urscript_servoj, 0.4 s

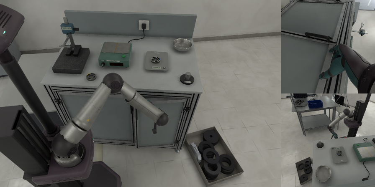R joints -39 62 -36 88 -83 -89 -29, 519 327 320, 39 72 -58, -88 48 0, 64, tips 15 -7 124, 15 101 125, 6 43 74, -10 40 66, -21 39 59. Torso joints 625. Camera 345 -457 1341, 9 66 -74, 99 -13 0
servoj([-0.6876, 1.0841, -0.6226, 1.5346, -1.4496, -1.5580, -0.5029])
rq_move(85)
set_thumb([0.015, -0.007, 0.124])
set_index([0.015, 0.101, 0.125])
set_middle([0.006, 0.043, 0.074])
set_ring([-0.010, 0.040, 0.066])
set_little([-0.021, 0.039, 0.059])
set_torso([0.625])

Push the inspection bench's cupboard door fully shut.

servoj([-0.7174, 1.1280, -0.6137, 1.4112, -1.4609, -1.5726, -0.4414])
set_middle([0.006, 0.044, 0.074])
set_little([-0.021, 0.040, 0.059])
